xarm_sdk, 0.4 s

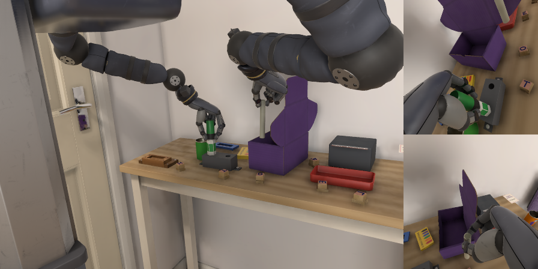R 530 41 233, 28 49 -83, 87 -49 0, 3, tips 15 34 124, 16 60 125, 7 45 63, -10 43 56, -22 42 51. L 522 250 108, 0 1 -100, -84 54 0, 20, tips 16 -30 124, 24 -63 125, 6 -66 125, -10 -42 56, -22 -42 51. Base. Camera -193 -458 389, 67 70 -26, 71 -70 -7
right.set_servo_cartesian([529.7, 41.1, 232.6, 179.8, -34.0, 60.8])
right.set_gripper_position(30)
right.move_thumb(15.2, 34.3, 123.9)
right.move_index(15.8, 60.0, 125.0)
right.move_middle(6.7, 45.3, 62.9)
right.move_ring(-9.9, 42.9, 56.1)
right.move_little(-21.9, 41.6, 50.8)
left.set_servo_cartesian([522.0, 250.3, 108.2, 179.7, 0.2, -123.0])
left.set_gripper_position(175)
left.move_thumb(15.8, -29.8, 123.9)
left.move_index(24.2, -63.2, 125.0)
left.move_middle(5.9, -66.0, 124.6)
left.move_ring(-9.8, -41.9, 56.3)
left.move_little(-21.9, -41.6, 51.2)
base.move(0.0, 0.0, 0.0)

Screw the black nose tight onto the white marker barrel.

right.set_servo_cartesian([529.6, 40.8, 232.8, 179.9, -34.0, 60.8])
right.set_gripper_position(0)
right.move_thumb(15.8, 41.2, 121.9)
right.move_index(16.9, 53.4, 122.6)
right.move_middle(6.6, 45.4, 63.0)
right.move_ring(-10.0, 43.1, 56.0)
right.move_little(-21.5, 41.6, 50.7)
left.set_servo_cartesian([524.3, 251.5, 109.2, 179.8, -0.1, -152.0])
left.set_gripper_position(46)
left.move_thumb(16.0, -44.7, 119.6)
left.move_index(22.2, -56.8, 123.2)
left.move_middle(5.9, -58.9, 122.4)
left.move_ring(-10.3, -42.4, 55.8)
left.move_little(-21.4, -41.3, 51.5)
base.move(-0.2, 0.0, 0.0)
